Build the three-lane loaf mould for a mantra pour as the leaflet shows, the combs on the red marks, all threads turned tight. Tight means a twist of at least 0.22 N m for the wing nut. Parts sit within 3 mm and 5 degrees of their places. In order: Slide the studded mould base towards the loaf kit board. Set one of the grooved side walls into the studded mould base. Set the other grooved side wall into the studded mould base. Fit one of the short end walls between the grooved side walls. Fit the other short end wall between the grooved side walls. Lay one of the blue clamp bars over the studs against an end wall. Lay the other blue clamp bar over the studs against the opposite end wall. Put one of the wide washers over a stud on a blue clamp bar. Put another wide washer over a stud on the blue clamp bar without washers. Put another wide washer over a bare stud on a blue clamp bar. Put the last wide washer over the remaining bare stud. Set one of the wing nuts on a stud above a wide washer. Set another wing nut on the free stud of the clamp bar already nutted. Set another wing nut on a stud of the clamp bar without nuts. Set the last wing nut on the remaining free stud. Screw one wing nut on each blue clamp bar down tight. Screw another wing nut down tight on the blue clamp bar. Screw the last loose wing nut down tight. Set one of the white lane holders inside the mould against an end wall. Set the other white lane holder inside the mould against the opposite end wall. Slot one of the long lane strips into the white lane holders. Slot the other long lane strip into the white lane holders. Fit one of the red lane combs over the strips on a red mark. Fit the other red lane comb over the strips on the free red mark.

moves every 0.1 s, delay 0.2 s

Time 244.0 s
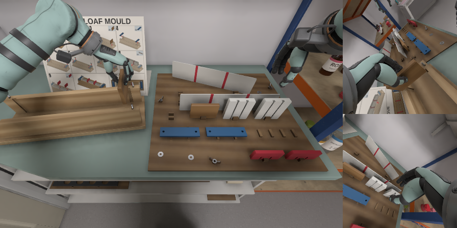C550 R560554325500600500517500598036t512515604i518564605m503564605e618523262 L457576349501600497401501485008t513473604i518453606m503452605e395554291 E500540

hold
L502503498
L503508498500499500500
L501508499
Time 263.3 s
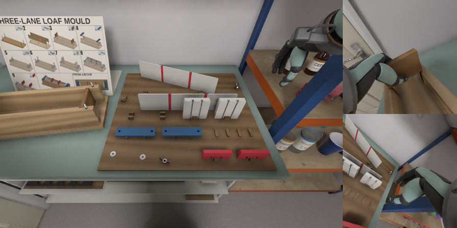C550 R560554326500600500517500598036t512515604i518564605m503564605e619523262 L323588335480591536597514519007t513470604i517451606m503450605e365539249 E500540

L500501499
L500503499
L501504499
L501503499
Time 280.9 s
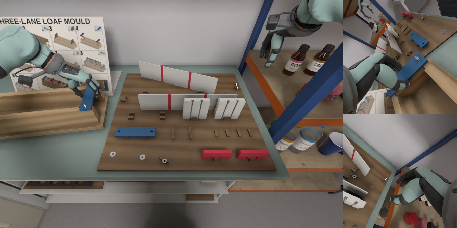C550 R564559353500600500517500598036t512515604i518564605m503564605e611530276 L424591349499600504401499487034t513485604i518438605m503438606e380550278 E500540

Lt500506500i500496500m500495499
hold
Lt500501500
L501496498t500501500i500497500m500498500
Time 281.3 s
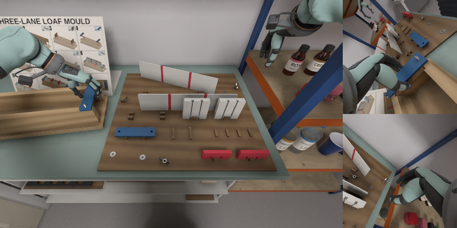C550 R564559353500600500517500598036t512515604i518564605m503564605e611529276 L424592349499600504401499487044t513490604i518433605m503433606e380550278 E500540

L502485497500498500500
L506476495500494499500i500498500
L517480489500484499500
L527488483499473500500
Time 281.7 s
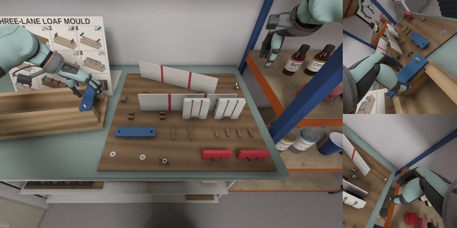C550 R564559353500600500517500598036t512515604i518564605m503564605e611529276 L424589349499600504401499486047t513491604i518431605m503431605e379548277 E500540

L532494479499467500500
L535497477499465499500
L536498477499464498500
L536499477499464498500
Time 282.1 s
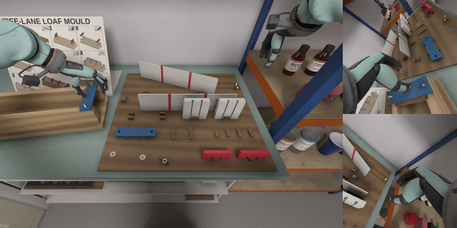C550 R564559353500600500517500598036t512515604i518564605m503564605e611529276 L435584343497600502413499451048t513491604i518431605m503431605e375542271 E500540

L537499477500464498500
L536500478500463499500
L535508478500463499500
L533518480500466498500e535499537
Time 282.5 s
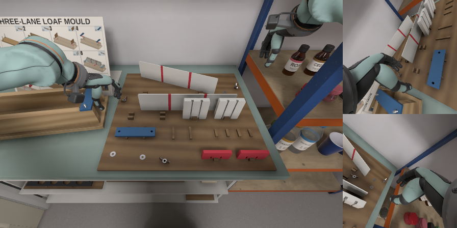C550 R564559353500600500517500598036t512515604i518564605m503564605e611530277 L452584332498600500457500410048t513491604i518431605m503431605e379535276 E500540

L523533486500477498500e530510530
L512542492500487499500
L504537496500494499500
L500524498
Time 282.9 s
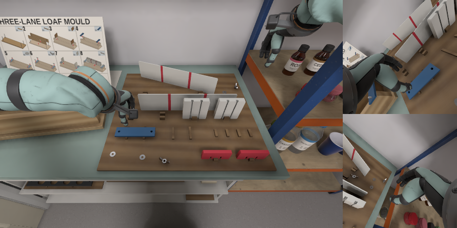C550 R564559353500600500517500598036t512515604i518564605m503564605e611530276 L464595325500600500497500400048t513491604i518431605m503431605e391539289 E500540

L499511498
hold
hold
hold
